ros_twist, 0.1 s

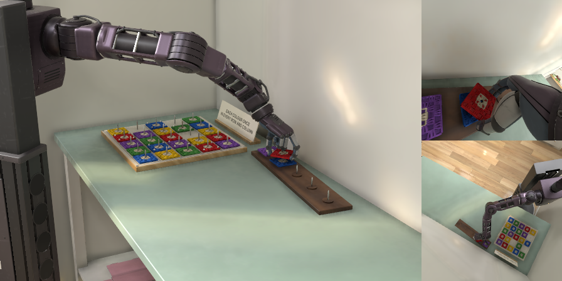R 311 -648 50, 1 0 -100, -4 -100 0, 55, tips 13 5 104, 20 72 105, 6 73 105, -8 33 51, -18 33 46. Base. Camera -1325 -1217 717, 85 41 -34, 43 -90 -1

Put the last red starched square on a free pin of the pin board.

twist: {linear: {x: 0.002, y: 0.029, z: 0.049}, angular: {x: 0.02, y: 0.07, z: 0.17}}
gripper: {position: 0.040}
thumb: {thumb_x: 0.000, thumb_y: 0.000, thumb_z: 0.000}
index: {index_x: 0.000, index_y: 0.000, index_z: 0.000}
middle: {middle_x: 0.000, middle_y: 0.000, middle_z: 0.000}
ring: {ring_x: 0.000, ring_y: 0.000, ring_z: 0.000}
little: {little_x: 0.000, little_y: 0.000, little_z: 0.000}
cmd_vel: {linear: {x: 0.000, y: 0.000}, angular: {z: 0.00}}
